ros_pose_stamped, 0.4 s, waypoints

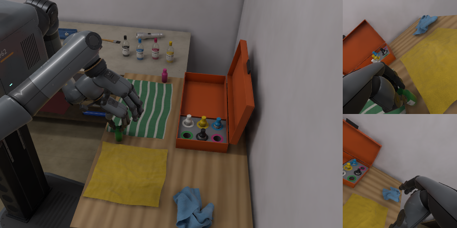R 503 -46 358, 0 0 -100, 100 0 0, 96, tips 17 -13 122, 29 106 124, 6 107 125, -18 107 121. L 393 121 75, -1 1 -100, -98 -20 1, 11, tips 16 -32 123, 25 -60 125, 6 -58 124, -13 -42 57. Base. Camera 861 -730 1027, -21 71 -67, 95 31 4
right_pose: {position: {x: 0.5032, y: -0.0459, z: 0.3582}, orientation: {x: -0.707, y: -0.707, z: 0.000, w: 0.000}}
right_gripper: {position: 0.0960}
right_thumb: {thumb_x: 0.0168, thumb_y: -0.0127, thumb_z: 0.1219}
right_index: {index_x: 0.0291, index_y: 0.1059, index_z: 0.1235}
right_middle: {middle_x: 0.0056, middle_y: 0.1070, middle_z: 0.1246}
right_ring: {ring_x: -0.0180, ring_y: 0.1068, ring_z: 0.1211}
left_pose: {position: {x: 0.3928, y: 0.1212, z: 0.0746}, orientation: {x: 0.776, y: -0.631, z: -0.005, w: 0.000}}
left_gripper: {position: 0.0109}
left_thumb: {thumb_x: 0.0164, thumb_y: -0.0318, thumb_z: 0.1235}
left_index: {index_x: 0.0247, index_y: -0.0604, index_z: 0.1247}
left_middle: {middle_x: 0.0056, middle_y: -0.0579, middle_z: 0.1243}
left_ring: {ring_x: -0.0135, ring_y: -0.0419, ring_z: 0.0573}
base: {forward: 0.0000, left: 0.0000, turn_left: 0.000}

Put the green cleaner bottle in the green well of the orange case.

right_pose: {position: {x: 0.5033, y: -0.0458, z: 0.3581}, orientation: {x: -0.707, y: -0.707, z: 0.000, w: 0.000}}
left_pose: {position: {x: 0.3930, y: 0.1213, z: 0.1094}, orientation: {x: 0.776, y: -0.631, z: -0.005, w: 0.000}}
left_gripper: {position: 0.0000}
left_thumb: {thumb_x: 0.0176, thumb_y: -0.0401, thumb_z: 0.1211}
left_index: {index_x: 0.0248, index_y: -0.0559, index_z: 0.1235}
left_middle: {middle_x: 0.0056, middle_y: -0.0543, middle_z: 0.1230}
left_ring: {ring_x: -0.0134, ring_y: -0.0428, ring_z: 0.0564}
